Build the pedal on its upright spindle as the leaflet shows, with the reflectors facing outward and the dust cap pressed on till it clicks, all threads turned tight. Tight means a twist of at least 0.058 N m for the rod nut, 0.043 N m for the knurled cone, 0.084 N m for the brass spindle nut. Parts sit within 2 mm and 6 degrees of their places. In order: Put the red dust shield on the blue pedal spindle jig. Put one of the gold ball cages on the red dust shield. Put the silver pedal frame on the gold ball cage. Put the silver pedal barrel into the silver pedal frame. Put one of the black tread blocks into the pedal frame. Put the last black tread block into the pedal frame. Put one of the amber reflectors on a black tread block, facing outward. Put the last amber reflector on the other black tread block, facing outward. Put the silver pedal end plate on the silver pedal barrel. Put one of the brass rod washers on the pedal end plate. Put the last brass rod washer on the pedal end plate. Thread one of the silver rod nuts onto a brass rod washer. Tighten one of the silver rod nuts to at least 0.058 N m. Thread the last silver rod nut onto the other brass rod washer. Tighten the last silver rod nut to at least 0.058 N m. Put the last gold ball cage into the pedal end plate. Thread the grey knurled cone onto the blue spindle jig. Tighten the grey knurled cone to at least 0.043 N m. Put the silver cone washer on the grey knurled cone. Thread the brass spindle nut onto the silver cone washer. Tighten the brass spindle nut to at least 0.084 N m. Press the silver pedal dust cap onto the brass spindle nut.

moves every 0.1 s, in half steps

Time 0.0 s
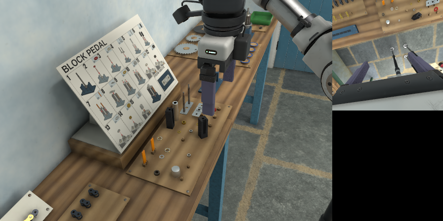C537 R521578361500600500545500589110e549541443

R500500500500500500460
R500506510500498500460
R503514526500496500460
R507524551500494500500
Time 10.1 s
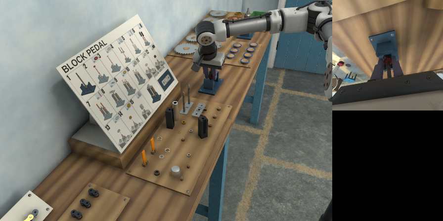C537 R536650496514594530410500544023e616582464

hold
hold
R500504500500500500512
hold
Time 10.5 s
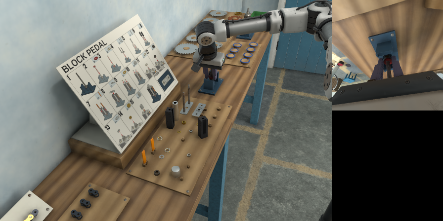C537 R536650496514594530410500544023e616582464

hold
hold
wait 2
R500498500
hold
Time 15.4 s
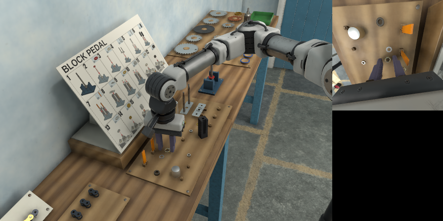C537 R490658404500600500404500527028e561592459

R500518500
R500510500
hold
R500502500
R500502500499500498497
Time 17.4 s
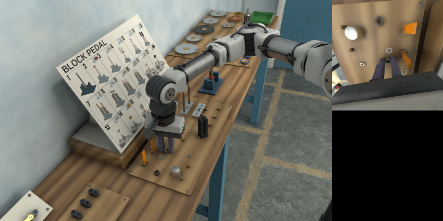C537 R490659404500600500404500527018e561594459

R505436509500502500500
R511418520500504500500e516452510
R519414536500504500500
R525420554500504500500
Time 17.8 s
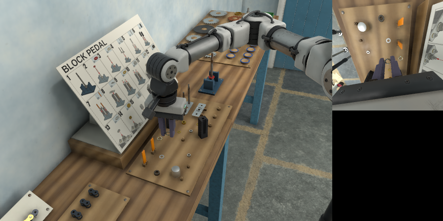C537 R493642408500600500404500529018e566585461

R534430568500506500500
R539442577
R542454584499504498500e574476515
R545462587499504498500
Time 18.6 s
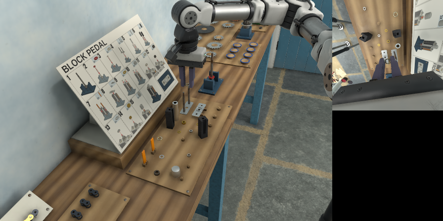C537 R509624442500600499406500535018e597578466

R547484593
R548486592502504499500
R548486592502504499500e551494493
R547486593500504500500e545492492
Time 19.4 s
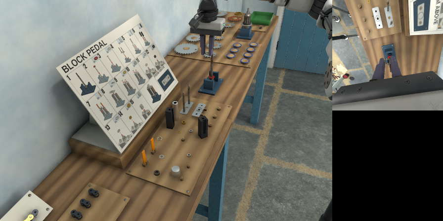C537 R531617485500600500409500542018e617571463

R530502560
R519510539
R509510518502502499500
hold
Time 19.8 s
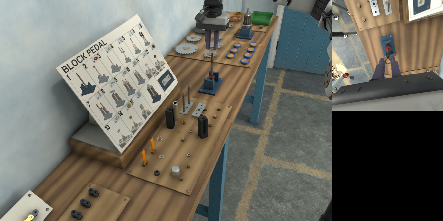C537 R536618495500600499410500543018e618573463

hold
hold
hold
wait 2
R501510504500500500496
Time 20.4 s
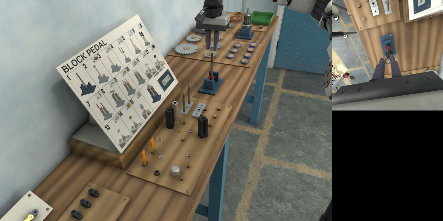C537 R536618495500600500410500544018e619573463

R505518509500500500508
R503520507
R500516503
R500514500
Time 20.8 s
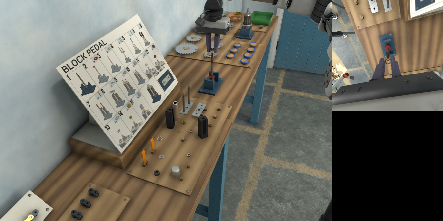C537 R536622496500600500410500544017e619575463

R500516500
R500520500e504506499
R499524498e504508499
R500526500e504512499
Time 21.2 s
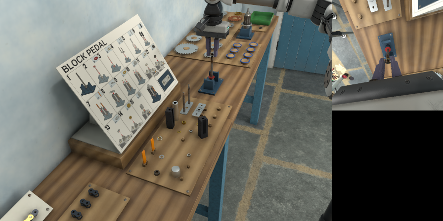C537 R536626496500600500410500544018e619577463

R500528500502500499500e498512501
R500532500512500496500e500502500
R500538500522500490500
R500540500527500486500
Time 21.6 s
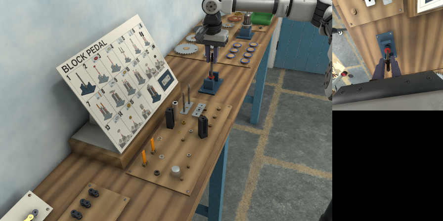C537 R536633496504600508410500544018e619578463

R498538501528500487500
R498540501528500487500
R500538500524500488500
R500536500515500493508
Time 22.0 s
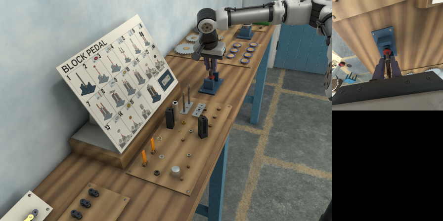C537 R536642496514595529410500544018e616577464

R500532500
R500526500
R500520500
R500514500
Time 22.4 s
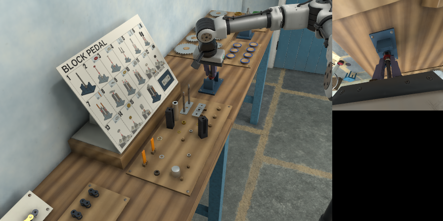C537 R536647496515594531410500544018e616580464

R500508500
R500504500
hold
hold
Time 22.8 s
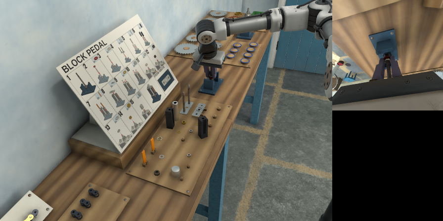C537 R536649496515594531410500544018e616581464

hold
R500500500500500500512
hold
hold
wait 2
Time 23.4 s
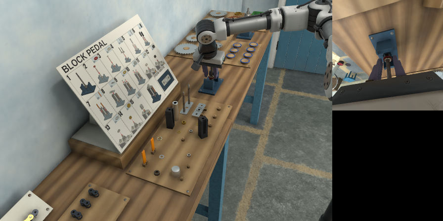C537 R536649496515594531410500544030e616581464

hold
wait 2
R500484500e496482501
R500462500e497472500
R500436500
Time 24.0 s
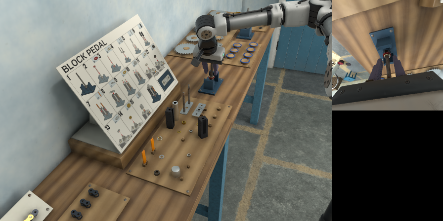C537 R536645496515594531410500544030e616578464

R500418500
R500404500
R497402497499504498540e493448495
R489416483496520501540e480454498
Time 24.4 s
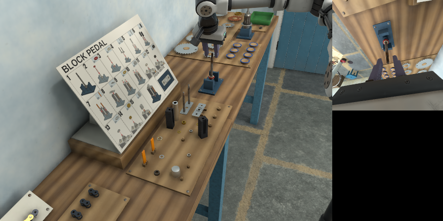C537 R536625496515594530411500545030e616568463

R477438465491542505540e463452499
R465478446489562509540e454462501
R452510431487576513538e454494506
R447528425490582516500e455520511
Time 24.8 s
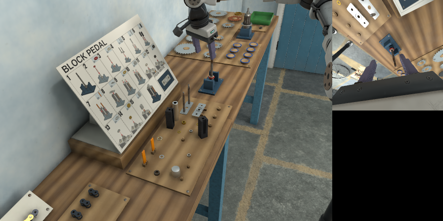C537 R527619483518597513444500583073e607562463

R446532426491582518500e469528509
R445532429494582518500e478528508
R445532429497582518500e479526506
R446532433499578518500e485518504
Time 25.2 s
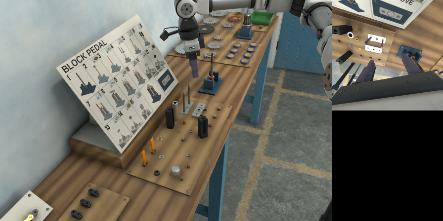C537 R517625469511599501495499600075e600568465

R451530442501572517500
R465528459501556514500
R481524477500538510500
R492514491501520504500
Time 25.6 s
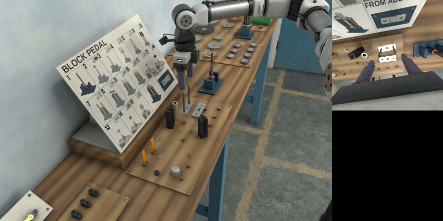C537 R509632459501600499539500592075e598571466

R499504498501506502500
hold
hold
hold
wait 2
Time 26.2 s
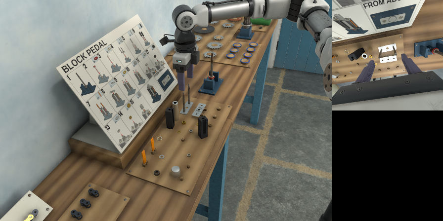C537 R509632459500600500540500592075e599572466

R500510500
R498522501500502500500
R497536500
R500546500e498516501
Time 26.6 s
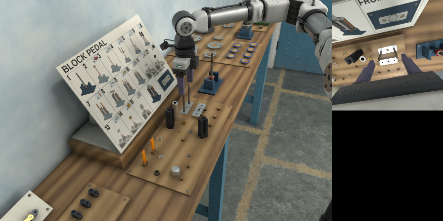C537 R509638459500600500540500592075e598574466

R500546500
R500538500
R500528500
R500518500
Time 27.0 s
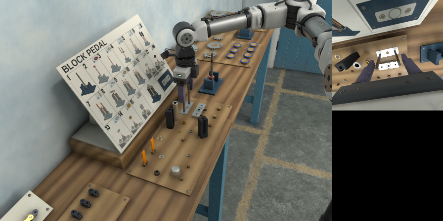C537 R509646459500600500540500591075e598578466

R500508500
hold
hold
R500500500500500500494
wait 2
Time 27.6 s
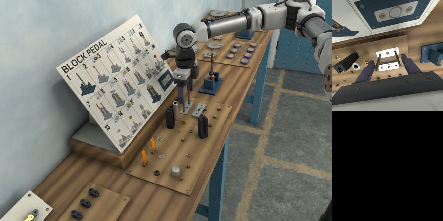C537 R509646459500600500540500591075e598578466

hold
R500500500500500500494
R500500500500500500494
R500500500500500500494
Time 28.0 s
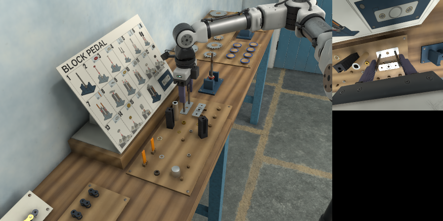C537 R509646459500600500540500591061e598578466

R500500500500500500494
hold
R500500500500500500494
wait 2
R500484500
R500462500
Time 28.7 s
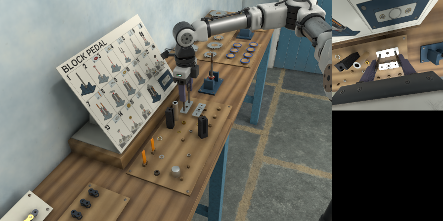C537 R509644459500600500540500592060e598578466

R500434500e503464497
R503414500e505454496
R506404508e508448494
R512406518
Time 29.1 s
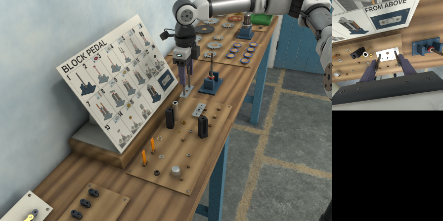C537 R509628460500600500540500592060e599569465

R527422543500502500500
R541440564
R550450575500502500500e542482492
R553454578e541480490
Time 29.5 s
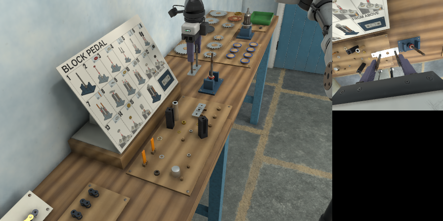C537 R517613472500600500541500591060e607563464

R553456578500502500500e535480490
R551456580
R549458576503502500500
R546464570
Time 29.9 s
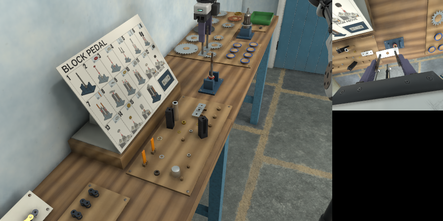C537 R528604489499600500542500591060e613560462

R535480554502502499500e512492496
R523498535e506496498
R511504517e506500498
hold
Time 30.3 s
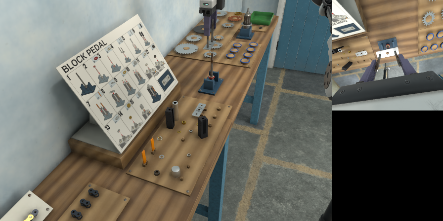C537 R534602498500600501543500590060e615560461

R500498500
hold
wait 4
R509520495
R517540492497500500500
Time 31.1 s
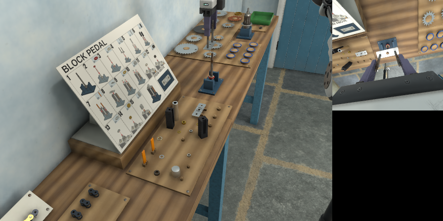C537 R535603497500600501543499590060e616561461

R512536493
R505522496
R502516499
R500516500
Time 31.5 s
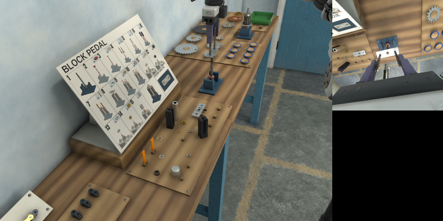C537 R536609496500600500543500590060e618564462

R500518500e504502499
R500522500
R500524500
R500530500
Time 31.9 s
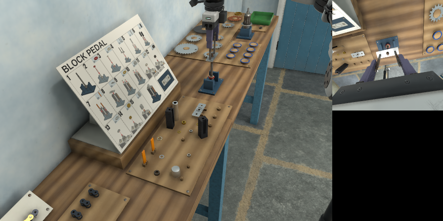C537 R536614496500600500543500590060e619566462

R498538501
R500550500
R500560500e503528503
R500562500e504526502
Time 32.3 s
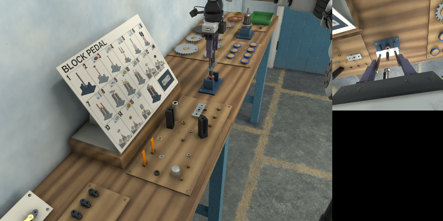C537 R536625497500600499543501590060e619572462

R500550500e501520502
R500536500
R500522500
R500514500
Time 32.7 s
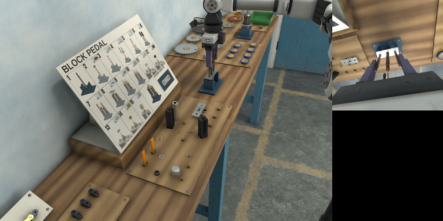C537 R536634497500600499543501590060e620575463

R500508500
R500506500
hold
hold
R500502500500500500510
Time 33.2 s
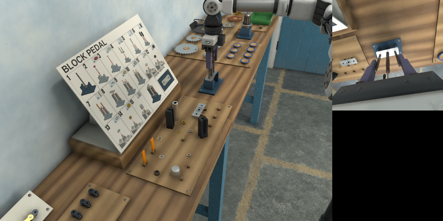C537 R536635497500600500543500590060e620576463

hold
hold
R500502500
hold
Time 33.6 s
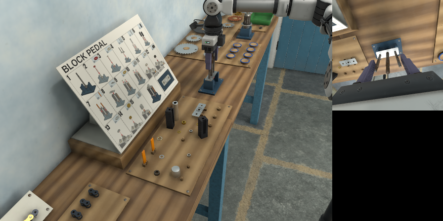C537 R536635497500600500543500590070e620576463

hold
R500482500
R500462500
R500436500
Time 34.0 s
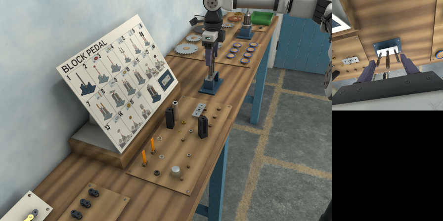C537 R536630497500600500543500590070e620575463

R496420495500504500494e495456497
R480434472500526500500e490458498
R462462446500548500500e480468501
R448494429500562500500e473482504
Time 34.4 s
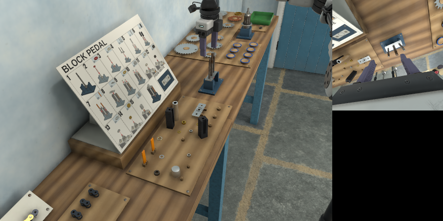C537 R531618489500600500564500577068e617567462

R442518421500566500500e467492506
R440528420500566500494e462496507
R442530418498566501500e458502508
R442530418498568501494e452500508
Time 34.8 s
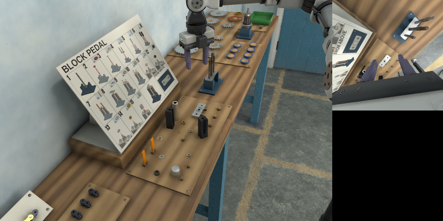C537 R520623473500600500591500542058e609565464

R440528420500568503500e448496506
R442528418501566502494e444494504
R442528418498566501500e438500503
R445528421498564501494e434504501
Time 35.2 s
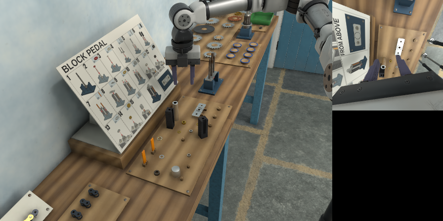C537 R507629455500600500600500493046e596565465

R450528428498560501500e438504499
R463528448500546500494e452504498
R479526471500532500500e470506498
R490516488
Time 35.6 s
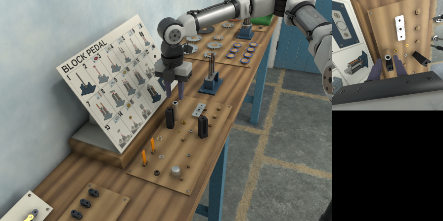C537 R499636443500600500591500458034e585565464

R497504497498504501500
hold
hold
hold
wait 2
